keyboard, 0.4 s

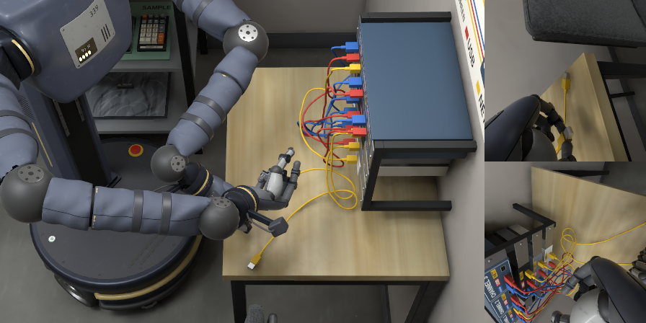R 64 1162 764, 46 -12 88, 30 95 -3, 14, tips 15 26 124, 15 68 125, 6 44 74, -10 40 66, -22 39 60. L -31 1356 765, 49 77 42, -54 -11 83, 3, tips 18 -33 106, 18 -59 108, 7 -44 65, -10 -41 58, -21 -40 52. Camera 1394, -2 84 55, 100 3 0

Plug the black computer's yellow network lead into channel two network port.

L> d6 r9 w12 i8 e14 l2 x3 middle 0 -1 -1 ring 0 -1 -1 little 0 -1 -1
